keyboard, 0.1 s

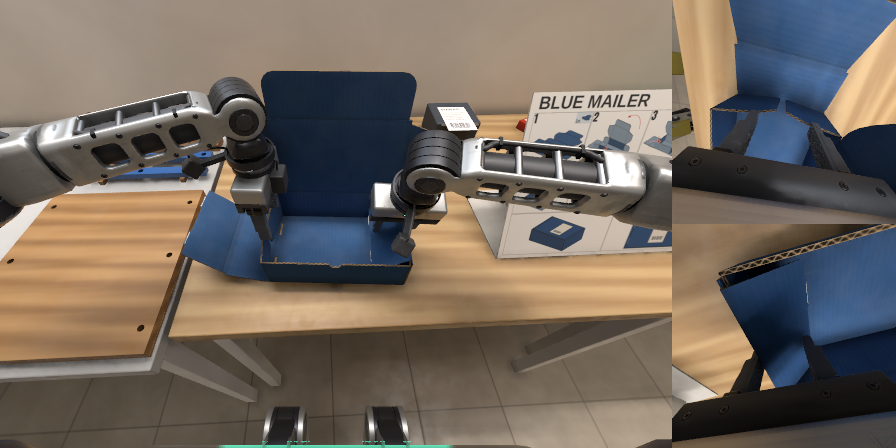R 107 412 318, -5 96 28, -100 -6 3, 49. L -124 387 320, -1 100 -2, 2 2 100, 66. Base. Head 0 52. Camera 475, 0 79 62, 100 0 0

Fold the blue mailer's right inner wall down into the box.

R> d3 f5 w1 i4 l1 x7
